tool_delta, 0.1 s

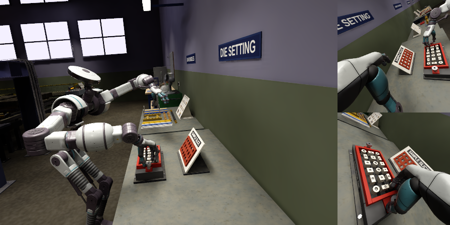R -155 537 1147, 5 100 5, 67 -7 74, 52, tips 22 18 154, 34 91 154, 9 91 154. L -101 311 1705, 12 98 -15, -64 19 75, 119, tips 21 37 138, 30 -152 138, 5 -152 139. Base. Camera 1497, -2 22 98, 100 8 0

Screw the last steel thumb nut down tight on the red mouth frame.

R506511501500500500485t499509499i500500500m500501500 L500500500t500500500i500500499m500500500 B500500500
